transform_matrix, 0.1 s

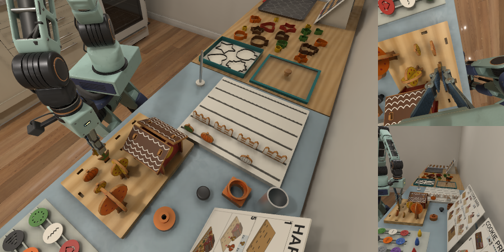R 177 -388 104, 0 0 -100, -93 38 0, 7. Base. Camera 512 -628 609, -12 60 -79, 98 21 0
matrix: -0.380 -0.925 0.003 0.177 -0.925 0.380 -0.003 -0.388 0.002 -0.004 -1.000 0.104; gripper: 0.007
base: 0.000 0.000 0.000

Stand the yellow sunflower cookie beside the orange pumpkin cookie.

matrix: -0.380 -0.925 0.003 0.177 -0.925 0.380 -0.004 -0.388 0.002 -0.004 -1.000 0.102
